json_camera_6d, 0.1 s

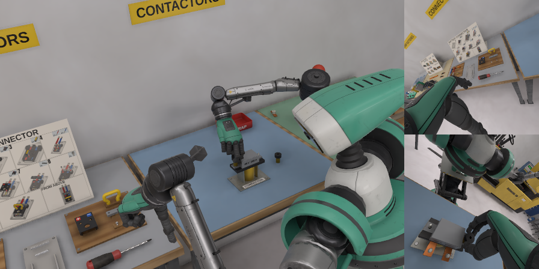R 115 75 1374, 8 85 52, 31 47 -83, 19, tips 16 30 124, 24 63 125, 6 63 125, -10 40 58, -21 40 53. L -111 200 851, 9 86 51, 81 24 -54, 96, tips 15 12 123, 23 -106 124, 6 -106 125, -10 -40 66, -21 -39 60. Base. Camera 896, -9 -85 -51
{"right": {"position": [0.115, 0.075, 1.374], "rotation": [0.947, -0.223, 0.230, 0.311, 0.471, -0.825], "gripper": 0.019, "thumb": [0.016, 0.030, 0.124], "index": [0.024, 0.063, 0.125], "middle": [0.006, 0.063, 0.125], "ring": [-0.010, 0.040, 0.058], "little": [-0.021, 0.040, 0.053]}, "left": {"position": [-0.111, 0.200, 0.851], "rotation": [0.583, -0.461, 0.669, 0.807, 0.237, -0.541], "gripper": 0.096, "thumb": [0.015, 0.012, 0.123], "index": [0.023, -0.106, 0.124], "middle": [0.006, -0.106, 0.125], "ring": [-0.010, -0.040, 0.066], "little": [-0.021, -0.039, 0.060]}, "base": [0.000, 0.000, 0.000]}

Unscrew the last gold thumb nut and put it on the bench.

{"right": {"position": [0.116, 0.077, 1.373], "rotation": [0.671, -0.428, 0.605, 0.737, 0.298, -0.607], "gripper": 0.004, "thumb": [0.016, 0.043, 0.120], "index": [0.023, 0.059, 0.124], "middle": [0.006, 0.057, 0.122], "ring": [-0.010, 0.040, 0.058], "little": [-0.021, 0.041, 0.051]}, "left": {"position": [-0.110, 0.200, 0.850], "rotation": [0.584, -0.462, 0.668, 0.807, 0.238, -0.541], "gripper": 0.096, "thumb": [0.015, 0.012, 0.123], "index": [0.023, -0.106, 0.124], "middle": [0.006, -0.106, 0.125], "ring": [-0.009, -0.040, 0.067], "little": [-0.021, -0.039, 0.060]}, "base": [0.000, 0.000, 0.000]}
